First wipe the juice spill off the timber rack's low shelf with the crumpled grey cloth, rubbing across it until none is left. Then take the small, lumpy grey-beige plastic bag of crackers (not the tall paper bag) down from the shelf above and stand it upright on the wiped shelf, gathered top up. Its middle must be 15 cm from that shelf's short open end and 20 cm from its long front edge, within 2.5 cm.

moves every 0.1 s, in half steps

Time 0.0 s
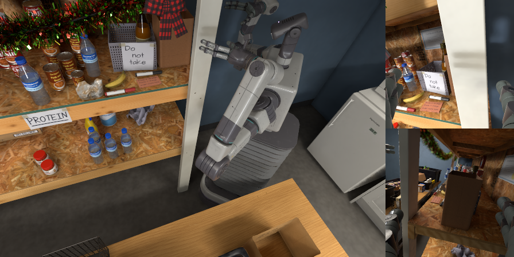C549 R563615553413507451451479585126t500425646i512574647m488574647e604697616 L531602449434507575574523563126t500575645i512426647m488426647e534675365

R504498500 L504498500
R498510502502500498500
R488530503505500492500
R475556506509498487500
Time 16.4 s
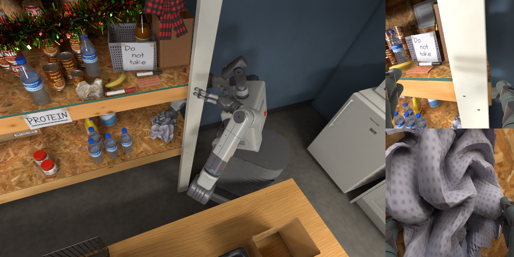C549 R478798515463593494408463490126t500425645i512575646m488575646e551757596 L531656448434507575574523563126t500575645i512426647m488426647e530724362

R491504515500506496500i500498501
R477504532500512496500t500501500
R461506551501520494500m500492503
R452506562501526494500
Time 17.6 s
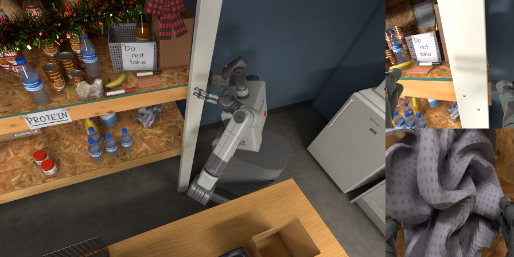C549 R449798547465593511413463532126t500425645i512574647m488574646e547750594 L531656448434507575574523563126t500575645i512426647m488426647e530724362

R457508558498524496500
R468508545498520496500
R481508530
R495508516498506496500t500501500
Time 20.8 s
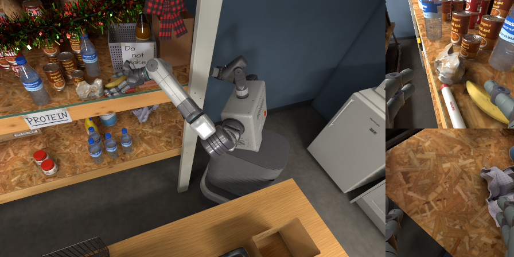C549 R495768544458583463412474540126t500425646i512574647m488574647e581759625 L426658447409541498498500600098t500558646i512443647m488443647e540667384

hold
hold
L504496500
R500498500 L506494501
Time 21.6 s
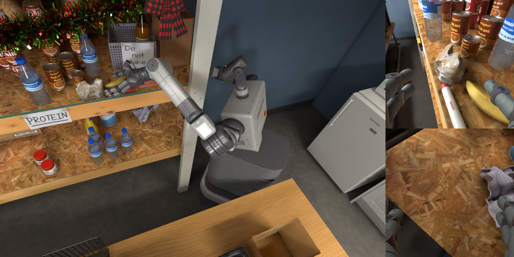C549 R495768544458583463412474540126t500425646i512574647m488574647e581759625 L426658447409541498498500600098t500558646i512443647m488443647e540667384

L496498500500500498500
L478502500501500492500
L458508500501500486500
L436516500500500482500
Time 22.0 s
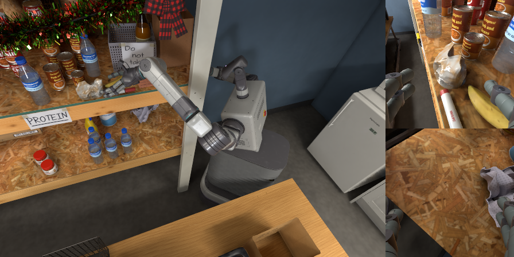C549 R495768544458583463412474540126t500425646i512574647m488574647e581759625 L419660447412547499498500600098t500558646i512443647m488443647e537666387

L426524499499500484500
L426530499501500490500
L438530500500500496500
L458522498
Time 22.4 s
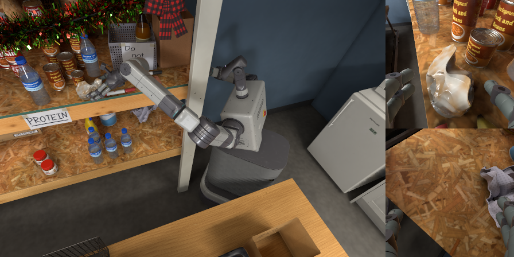C549 R495768544458583463412474540126t500425646i512574647m488574647e581759625 L404667447416554498498500600098t500558646i512443647m488443647e527666395

L474514500500500500500
L490504501
hold
L504498500
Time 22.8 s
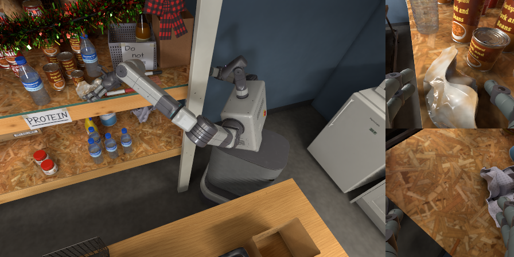C549 R495768544458583463412474540126t500425646i512574647m488574647e581759625 L402668447416554499498500600098t500558646i512443647m488443647e525667396

Lt500494500i500504500m500504500
Lt500488500i500510500m500510500
Lt500488500i500512500m500512500
Li500512500m500512500
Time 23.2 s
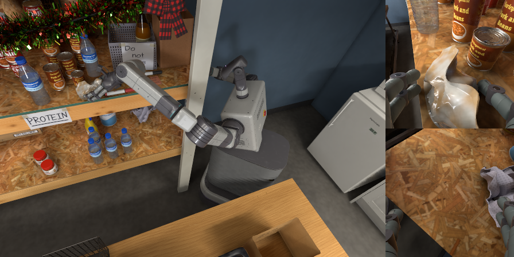C549 R495768544458583463412474540126t500425646i512574647m488574647e581759625 L402668447416554499498500600077t500547646i512453647m488453647e525667396

Lt500496500i500512500m500512500
R502498500 Lt500497500i500512500m500501500
Lt500495500i500512500m500499500
Lt500493500i500511500
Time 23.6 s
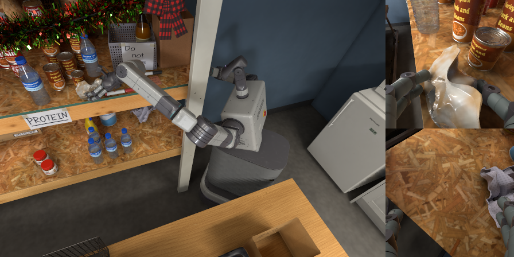C549 R495768544458583463412474540126t500425646i512574647m488574647e581759625 L402668447416554498498500600065t500542646i512466647m488454647e525667396

Lt500490500i500505500
Lt500488500i500504500
Lt500498499m500503500
Lt500496499i500508499m500508500
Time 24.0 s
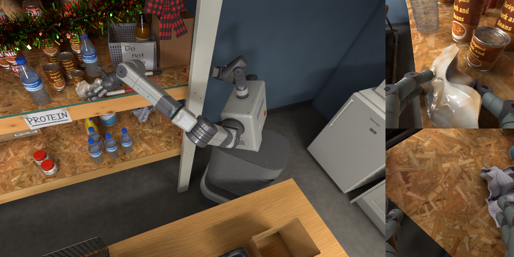C549 R495768544458583463412474540126t500425646i512574647m488574647e581759625 L402668447416554498498500600056t500534646i512469647m488453647e525667396

Lt500493498i500511498m500511499
L504496502t500495499i500507499m500508500
Li500505499m500508499
Lt500497500m500509500
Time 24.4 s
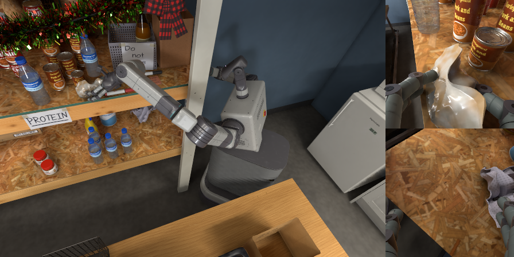C549 R495768543458583463412474540126t500425646i512574647m488574647e581759625 L402668446416554498498500600049t500531645i512475646m488455646e525667396

L506490505i500504499
L510476501
L514464499
L516458495t500495499i500506499m500506499
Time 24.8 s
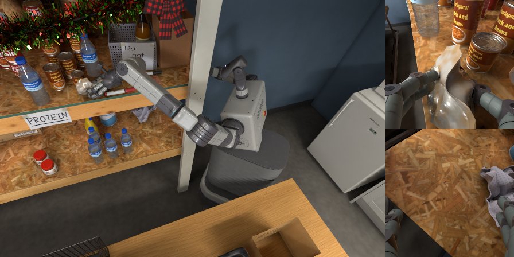C549 R495768544458583463412474541126t500425646i512574647m488574647e581759625 L403664446416554499498500600043t500530645i512476646m488463647e525666397

L516462495t500494499i500508499m500505500
Lt500493499i500508499m500505500
L506490501t500492499i500508499m500505500
R502498502 Lt500494499
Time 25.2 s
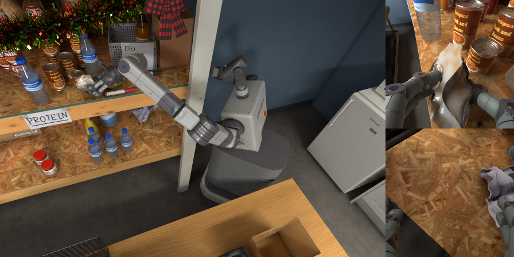C549 R495768544458583463412474540126t500425646i512574647m488574647e581759625 L404661446416554498498500600034t500525645i512481646m488468646e526665397

Lt500497499
Lt500498500m500501500
Lt500499500i500504500
L506494501i500503500m500499500
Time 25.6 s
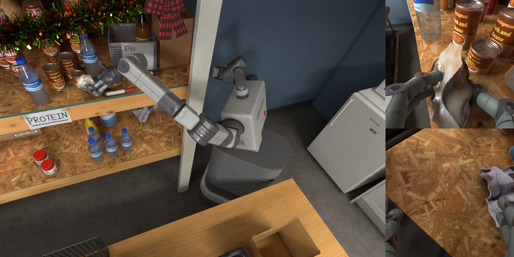C549 R495768544458583463412474540126t500425646i512574647m488574647e581759625 L404661446416554498498500600032t500525645i512482647m488470646e526665397

Lt500499500
hold
hold
Lt500499500i500503499
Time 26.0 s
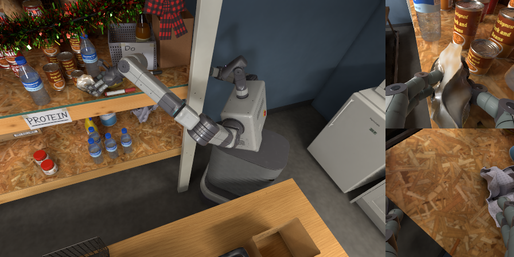C549 R495768544458583463412474540126t500425646i512574647m488574647e581759625 L405661446416554499498500600033t500525645i512482647m488469646e527665397

hold
Lt500499500m500499500
Lt500499500
hold
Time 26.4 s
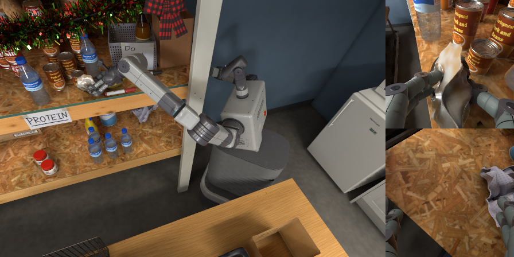C549 R495768544458583463412474540126t500425646i512574647m488574647e581759625 L405661446416554499498500600034t500526646i512482647m488468646e526665397

hold
hold
hold
hold
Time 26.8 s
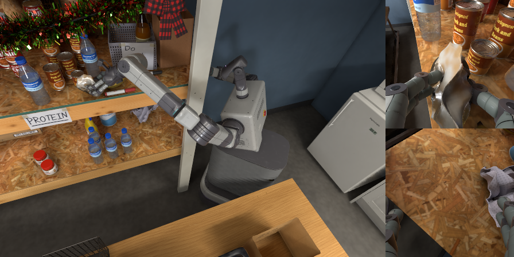C549 R495768544458583463412474540126t500425646i512574647m488574647e581759625 L405661446416554499498500600035t500527646i512482647m488468646e526665397

hold
hold
hold
hold
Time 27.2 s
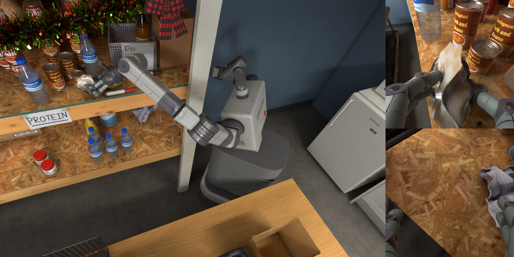C549 R495768544458583463412474540126t500425646i512574647m488574647e581759625 L405661446416554499498500600035t500527646i512482647m488468646e526665397

hold
hold
hold
hold
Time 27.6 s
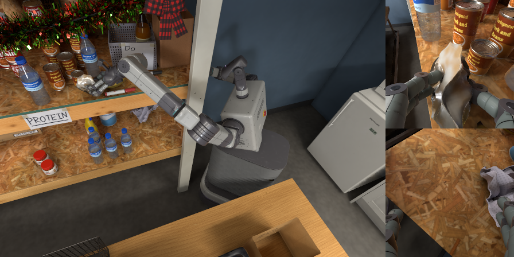C549 R495768544458583463412474540126t500425646i512574647m488574647e581759625 L405661446416554499498500600035t500527646i512482647m488468646e526665397

hold
hold
hold
hold
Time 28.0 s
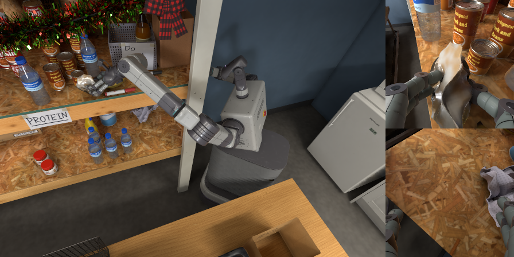C549 R495768544458583463412474540126t500425646i512574647m488574647e581759625 L405661446416554499498500600035t500527646i512482647m488468646e526665397

hold
hold
hold
hold
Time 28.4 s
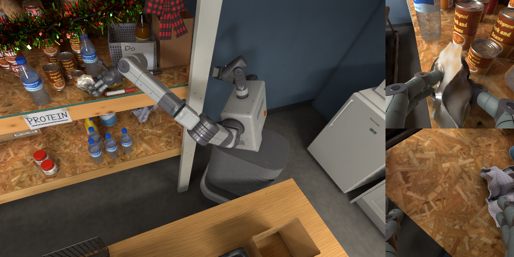C549 R495768544458583463412474540126t500425646i512574647m488574647e581759625 L405661446416554499498500600035t500527646i512482647m488468646e526665397

hold
hold
hold
hold
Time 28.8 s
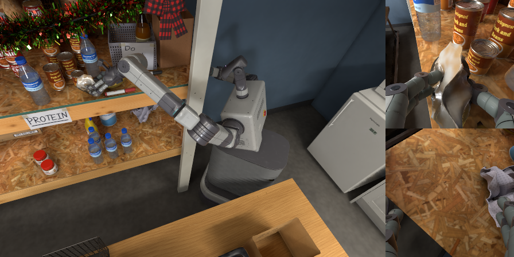C549 R495768544458583463412474540126t500425646i512574647m488574647e581759625 L405661446416554499498500600035t500527646i512482647m488468646e526665397

hold
hold
hold
hold
